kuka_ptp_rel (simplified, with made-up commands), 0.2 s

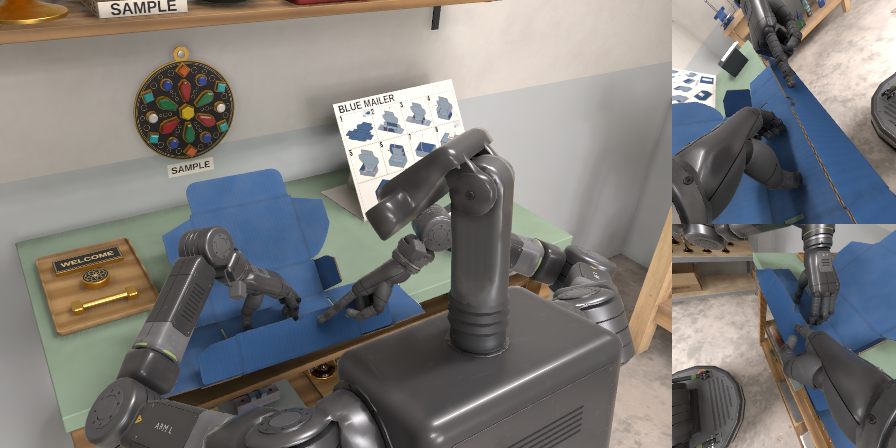R joints 66 52 -51 125 87 -74 27, 383 -103 846, -35 19 -92, 69 71 -12, 0, tips 36 85 80, 26 141 100, 5 40 64, -10 37 58, -22 37 55. L joints 70 22 -49 86 84 -86 -43, 522 35 817, 2 -1 -100, 7 100 -1, 70, tips 15 -4 124, 21 -89 125, 4 -90 126, -13 -90 122, -28 -91 109. Torso joints 173. Base. Camera -299 414 1569, 73 -46 -51, -52 -86 4

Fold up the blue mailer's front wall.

R: PTP_REL {A1 4.07, A2 -3.59, A3 -2.26, A4 -4.81, A5 -0.92, A6 -5.46, A7 -7.59}
R: SET_index({index_x -4.9, index_y 0.3, index_z -1.1})
L: GRIP(66.0)
